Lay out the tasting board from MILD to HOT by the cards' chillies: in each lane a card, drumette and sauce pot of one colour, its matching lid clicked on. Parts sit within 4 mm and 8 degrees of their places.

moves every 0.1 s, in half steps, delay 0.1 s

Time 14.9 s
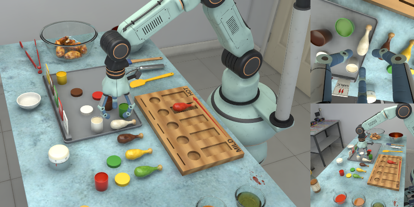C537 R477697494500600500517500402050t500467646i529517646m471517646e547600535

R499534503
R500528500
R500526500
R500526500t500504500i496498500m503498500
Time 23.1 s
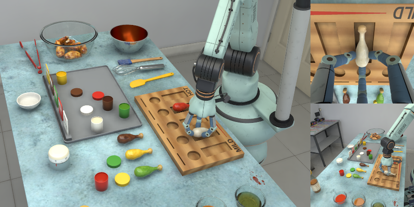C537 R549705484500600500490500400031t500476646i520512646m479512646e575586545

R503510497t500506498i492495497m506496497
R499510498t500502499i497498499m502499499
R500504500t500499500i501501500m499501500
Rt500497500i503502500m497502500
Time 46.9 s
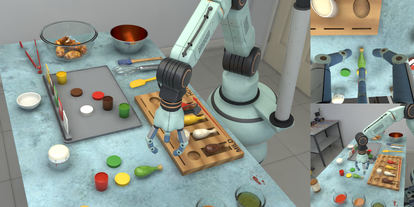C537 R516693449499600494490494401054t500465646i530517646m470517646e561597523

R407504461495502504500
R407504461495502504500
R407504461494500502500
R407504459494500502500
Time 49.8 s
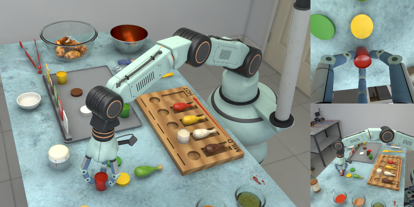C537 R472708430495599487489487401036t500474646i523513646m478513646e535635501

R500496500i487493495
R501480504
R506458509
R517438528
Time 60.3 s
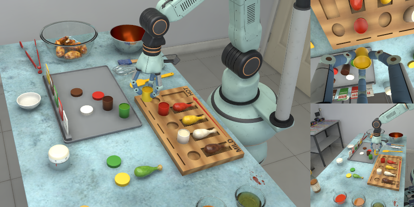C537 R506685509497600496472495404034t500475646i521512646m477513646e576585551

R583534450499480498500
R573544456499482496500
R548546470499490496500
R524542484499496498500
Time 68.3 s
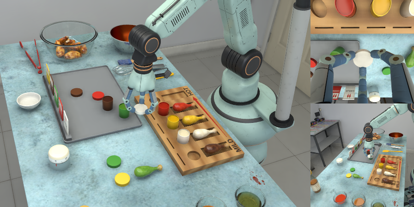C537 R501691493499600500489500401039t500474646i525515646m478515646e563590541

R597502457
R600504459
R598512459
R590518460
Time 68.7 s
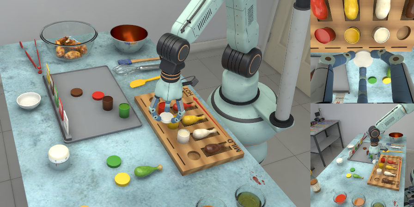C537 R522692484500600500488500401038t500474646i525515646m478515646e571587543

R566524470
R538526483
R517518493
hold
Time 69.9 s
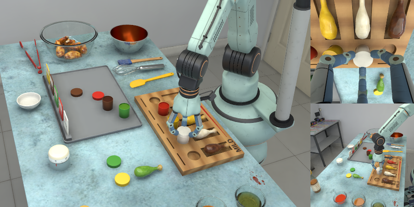C537 R535700478501600500488500401038t500474646i525515646m477514646e571588540

hold
R500500500
hold
R500502500
R500510500
R500518500
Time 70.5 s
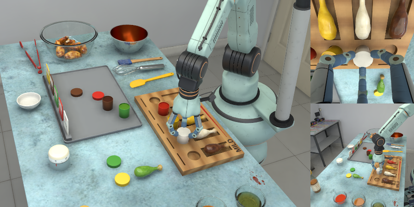C537 R535701478501600500489500401038t500474646i525515646m477514646e571588540

R500522500
R500528500
R500526500i460477471
R500522500
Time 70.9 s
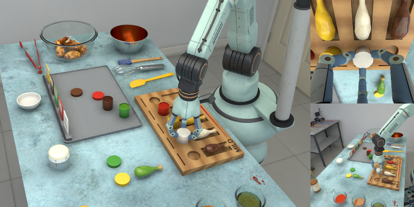C537 R535703478500600499488499401038t500474645i525514645m478514645e570588539

R500512500
R500500500
R500490500
R503480501
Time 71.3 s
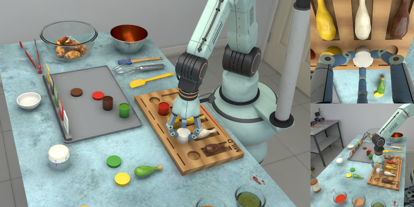C537 R535702478501600500489500401038t500474645i525515646m477514645e570588539

R503474501
R500476500
R499486498
R500494500
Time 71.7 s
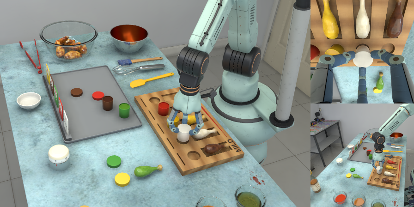C537 R535697478501600500488500401038t500474645i525515646m477513645e572587542

hold
hold
R500512500
R500522500
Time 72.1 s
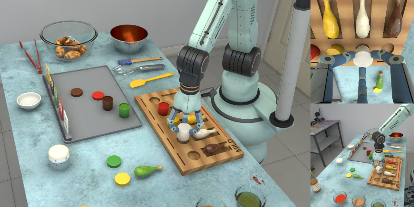C537 R535697478501600500488500401038t500474645i525515646m477513645e572587542

R500524500
R500520500t500526488i469480481m531483481
R500512500t500509497i488492496m512494496
Rt500499500i501500500m499500500
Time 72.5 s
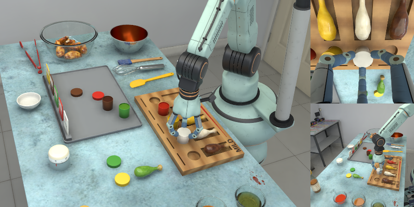C537 R535702478501600500488500401039t500474646i525515646m477514645e571588540

R500502500t500497500i502502500m497501500
Rt500496500i503503500m496502500
Rt500494500i504503500m494503500
Rt500494500i504502500
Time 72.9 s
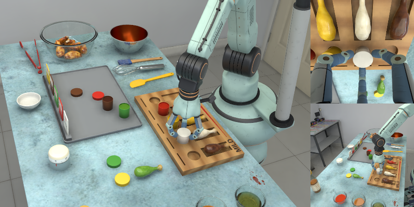C537 R535702478501600500488500401046t500470646i528517646m474515646e571588539

Ri502500501m496502501
Rt500498501
Ri500499500
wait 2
R497480499
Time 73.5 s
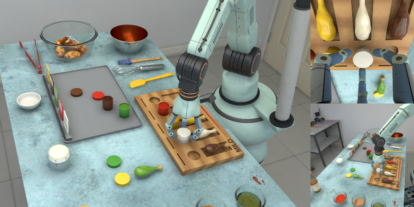C537 R535702478501600500489500401055t500464647i531518647m469518647e571588539

R491460493t500498500i502501500m498501500
R473448474
R452446454
R436460441i501501500
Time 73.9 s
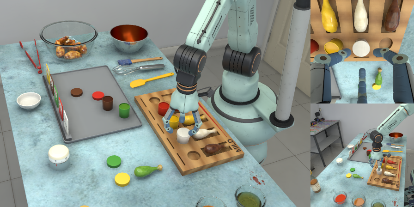C537 R531693474501600500488500401058t500463647i532518646m468519647e571588540

R427480434
R423496431501500502500
R422504432
R424510433
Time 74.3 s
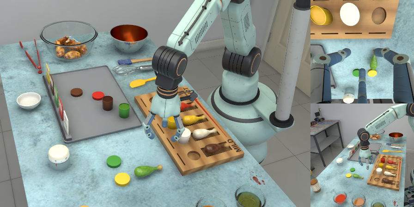C537 R515689460501600501489501401059t500463647i533519646m467519647e562594529

R422512432
R423518429498498501500
R426524432
R433538438
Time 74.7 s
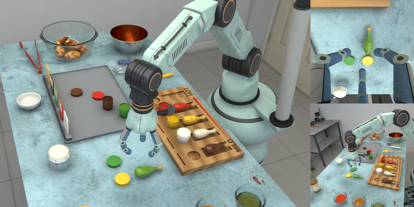C537 R498693445501600501489501401059t500463647i533519646m467519647e551607514

R441548448
R461548466
R481540484
R493522494
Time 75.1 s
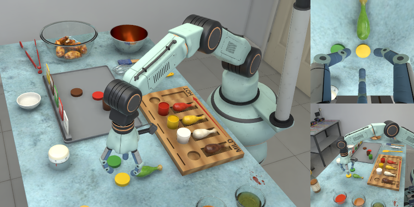C537 R487702436501600501489501401059t500463647i533519646m467519647e542624503

hold
hold
hold
R503512501
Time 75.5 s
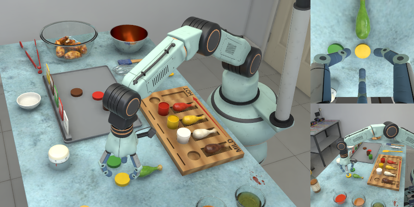C537 R487704436500600500489500401059t500463647i533519646m467519647e541626502

R503526501
R502532499
R500534500t500506500i496498500m504497500
R500528500
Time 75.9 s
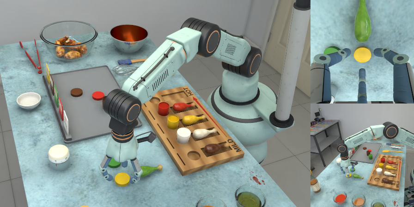C537 R487710436500600500489500401059t500463647i533519646m467519647e541626502

R501522502t500506500i496498500m504497500
R501512502t500506500i496497500m505498500
R500504500t500506500i496497500m505498500
Rt500506500i496498500
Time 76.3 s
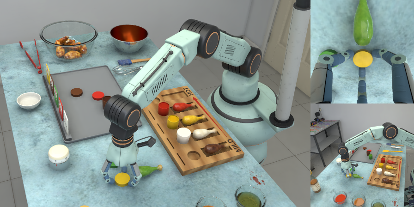C537 R487713436500600500489500401046t500471647i528516646m472516647e540627501

Rt500506500i496498500m504498500
Rt500507497i492495497m509495497
Rt500519490i475485487m525486487
Rt500530482i463478474m538478474
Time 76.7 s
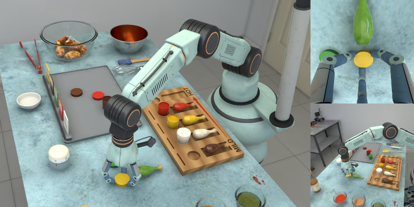C537 R487713436500600500489500401041t500474647i526515647m474515647e540627501

Rt500532480i460477470m540477470
Rt500531482m540477471
Rt500530483
R500496500
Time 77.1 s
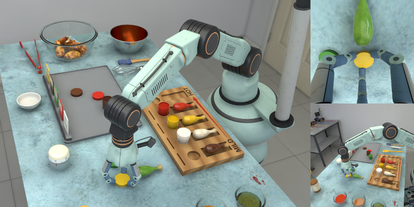C537 R487714436500600500489500401038t500477645i525514646m475515646e540627501

R501480504
R506462509
R519444527
R532436548
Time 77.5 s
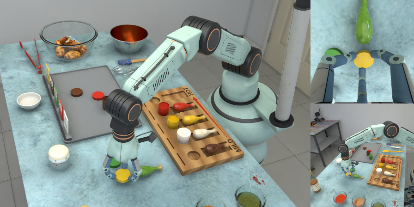C537 R488708437500600500489500401038t500477645i525514646m475515646e541625503

R543440565
R549452575
R552464578i459478471m540478471
R553474580
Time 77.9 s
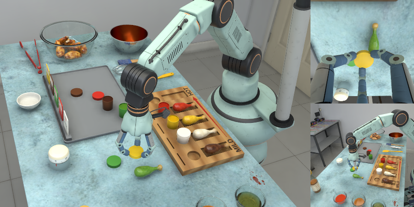C537 R498696451500600499489499401038t500477645i525514646m475515646e549608515

R555478584
R555482586
R555484586
R556488583
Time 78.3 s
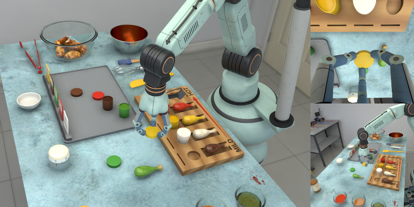C537 R510691470500600499489499401038t500477645i525515646m475515646e560595530

R556492583500502500500
R554498582
R551510581
R548524572
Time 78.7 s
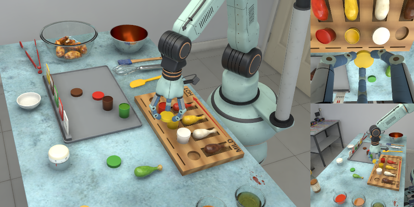C537 R522690488499600499489499401038t500477645i525515646m475515646e572587545

R532532548t500529484i459478471m541479471
R513532523
R502520506
R501508502
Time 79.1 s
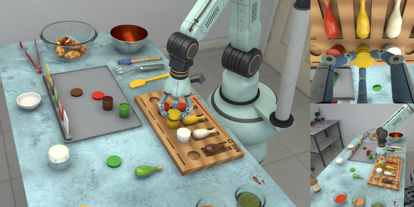C537 R527697497500600499489499401038t500477645i525515646m475515646e577585551

hold
hold
R499508498
R497518499t500528484i458479470
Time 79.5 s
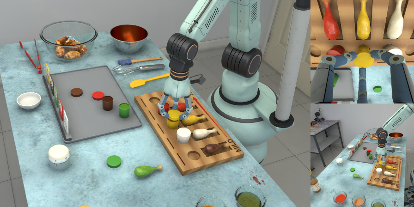C537 R528697497500600499489499401038t500477645i525515646m475515646e577585550

R497520499
R498516501
hold
R500502500
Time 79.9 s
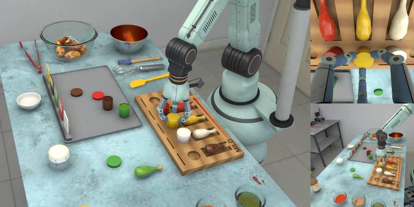C537 R527701497500600499489499401038t500477645i525515646m475515646e575585549

hold
hold
R500510500
R500518500
R500522500
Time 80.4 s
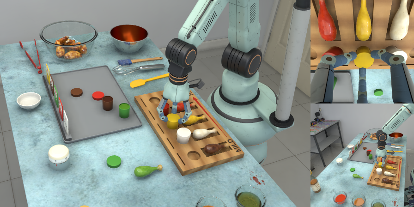C537 R527702497500600499489499401038t500477645i525515646m475515646e574586548

R500528500t500528485i459480471m541479471
R500528500t500530483i461477473m539477473
R500522500
R500512500
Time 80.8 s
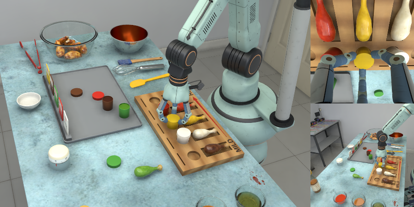C537 R527703497499600499489498401038t500477645i525515645m475515645e574586548

R500500500
R500490500
R500482500
R500474500
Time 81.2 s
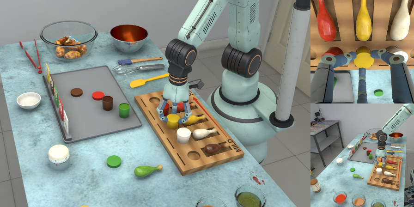C537 R527701497500600499489499401038t500477645i525515645m475515645e575586548

R500476500
R500486500
hold
hold
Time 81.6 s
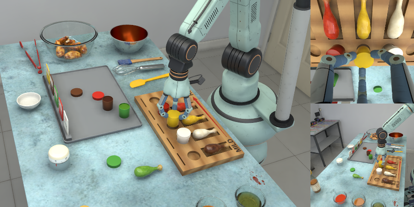C537 R527697497500600499489499401038t500477645i525515645m475515645e577585550

hold
R503510501
R503520501
R500522500
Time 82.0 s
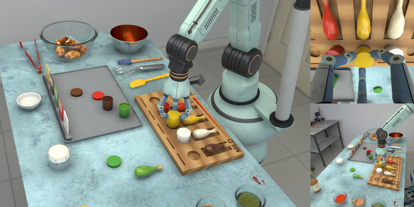C537 R527698497500600499489499401038t500477645i525515645m475515645e576585550

R500520500t500523488i468482481m532482481
R500512500t500508497i488493496m512493496
R500504500t500499500i501500500m499500500
Rt500497500i502502500m497502500
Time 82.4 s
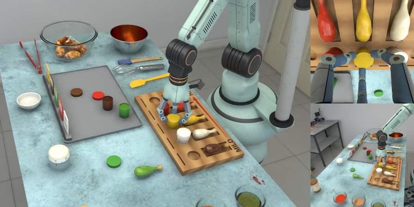C537 R527702497500600499489499401040t500476645i526515646m475515646e575585548

Rt500496500i504503500m496502500
Rt500491500i505503500m495503500
Rt500491501i505503501
Rt500494501i501501501m498501501
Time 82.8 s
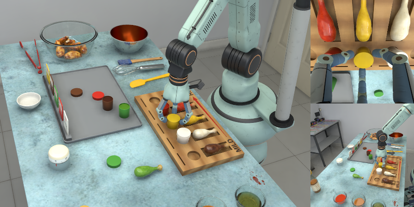C537 R527702497500600499489499401051t500469645i530517646m470517646e574586548

hold
hold
R496478501
R487458505500502500500i498499499m502499499
R456458519500508500500i500499500m501500500
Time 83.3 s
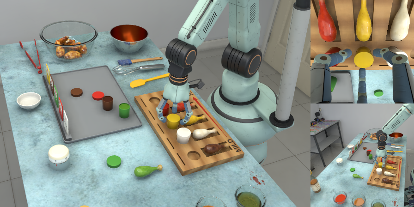C537 R527700497500600499489499401055t500465646i531518647m469518647e575585549

R423472533502514499500
R403484538502516499500
R398492540500516500500
R398496542500516500500
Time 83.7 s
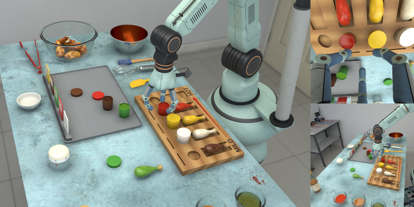C537 R512693503500600500480500402054t500465646i531517647m470518647e573586548

R398498542501516502500
R397498543501518502500
R398500542501518502500
R400502541503516501500
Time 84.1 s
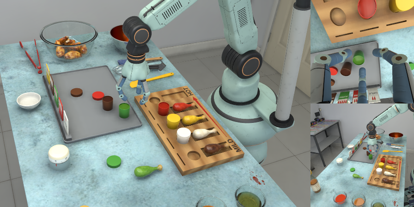C537 R490693513501600499468500405054t500465646i531517647m470518647e561590545

R406506539501516502500
R427512529501512502500
R453516518501508502500
R478510509
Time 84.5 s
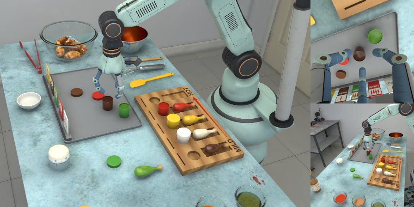C537 R471694521501600500457500410054t500465646i531517647m470518647e548597544

hold
hold
hold
R500516500
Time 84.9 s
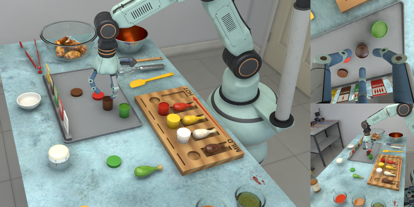C537 R468695522500600500456500410054t500465646i531517647m470518647e545598544

R498532501
R498538501
R501538502t500504500i495498500m504497500
R501534502
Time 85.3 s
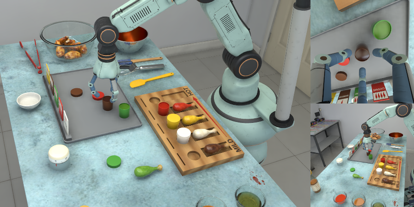C537 R467701522500600500456500410054t500465646i531517647m470518647e543600543

R500526500t500504500i495498500m504497500
R500516500t500504500i495497500m505497500
Rt500504500i495497500m505497500
Rt500504500i495497500m505497500
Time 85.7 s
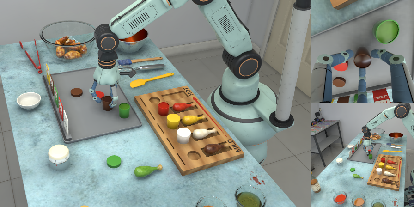C537 R468706523500600500456500410044t500470646i526515647m474515647e541601543

Rt500504500i495497500m505497500
Rt500504501i499500500m501500500
Rt500502499i496498498m504498498
Rt500505498i490495496m509495496
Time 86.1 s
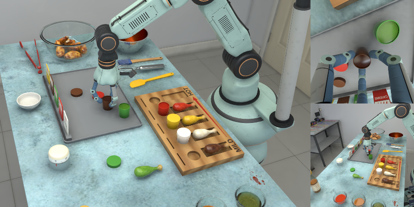C537 R468706523500600500456500410037t500474647i523513648m477513647e541601543

Rt500509496i485491493m515491493
Rt500510496i485491493m515492493
hold
R500496500t500510496i486493494m514493494
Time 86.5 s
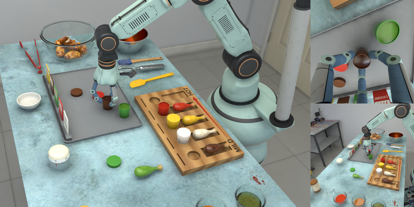C537 R468707523500600500456500410034t500474646i521512646m478512646e541601543

R501478497
R507454495
R521432483500498500500
R538420470500496500500
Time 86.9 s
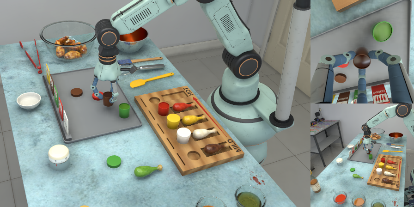C537 R469700522500600500456500410034t500474646i521512646m478512646e544599543

R555426455500492500500
R569444445502490499500
R576462438501490497500
R581474434499490498500
